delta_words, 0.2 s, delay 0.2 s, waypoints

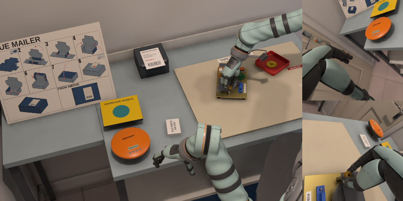R 194 1155 1180, 1 100 0, -80 1 -60, 3, tips 12 28 104, 13 51 106, 5 37 57. L -16 1028 739, 0 100 0, 92 0 -40, 81, tips 13 10 103, 18 -89 104, 3 -89 105. Base. Camera 1222, -6 71 70, 100 8 0

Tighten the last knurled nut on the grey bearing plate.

R right 1 down 1 near 2 cw 37 close 3t502508497i502486495m500500498 L right 0 tipaway 0 B500500500
